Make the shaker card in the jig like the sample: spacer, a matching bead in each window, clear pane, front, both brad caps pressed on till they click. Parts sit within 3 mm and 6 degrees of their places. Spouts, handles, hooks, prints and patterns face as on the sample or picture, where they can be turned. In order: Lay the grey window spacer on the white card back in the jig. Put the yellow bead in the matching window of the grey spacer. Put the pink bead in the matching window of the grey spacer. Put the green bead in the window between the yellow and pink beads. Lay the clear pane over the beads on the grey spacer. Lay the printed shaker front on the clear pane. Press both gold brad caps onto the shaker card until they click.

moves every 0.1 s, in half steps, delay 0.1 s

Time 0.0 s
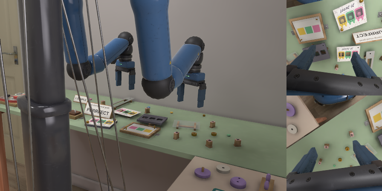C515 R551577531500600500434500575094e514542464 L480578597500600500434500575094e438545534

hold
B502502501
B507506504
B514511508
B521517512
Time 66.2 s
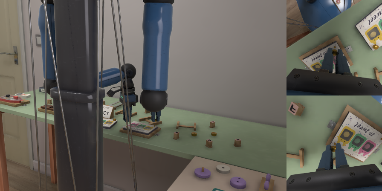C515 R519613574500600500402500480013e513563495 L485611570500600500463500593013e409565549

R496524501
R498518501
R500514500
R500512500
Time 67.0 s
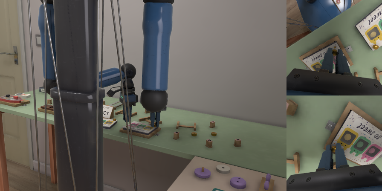C515 R518619575500600500402500480013e513563495 L485611570500600500463500593013e409565549

R499528498
hold
hold
R499520498
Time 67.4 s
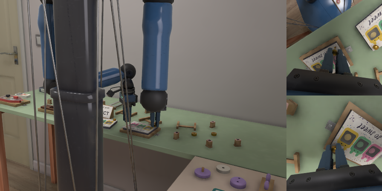C515 R518619575500600501402500480013e513563495 L485611569500600500463500593013e409565549

R499506498
R499502498
R499502498
hold
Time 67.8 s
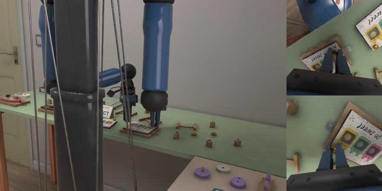C515 R518619575500600500402500480013e513563495 L485612570500600500463500593013e409566549

hold
L498514501
L498528501
L498528501
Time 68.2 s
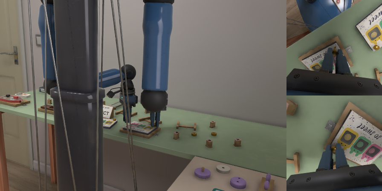C515 R518619575500600500402500480013e513563495 L485614570500600500463500593013e409565549

L498520501
L498516501
L500514500
L500514500
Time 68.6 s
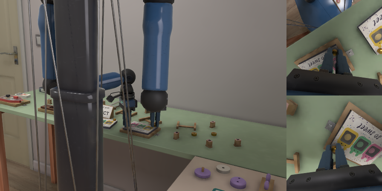C515 R518619575500600500402500480013e513563495 L485618570500600500463500593013e408565549

L500514500
L498516501
L498522501
L498528501
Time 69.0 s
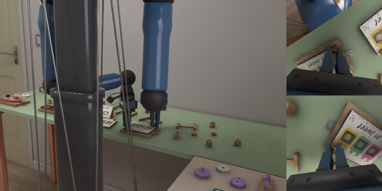C515 R518619575500600501402500480013e513563495 L485619570500600500463500593013e408565549

L498532501
hold
L498530501
L498516501
L498504501
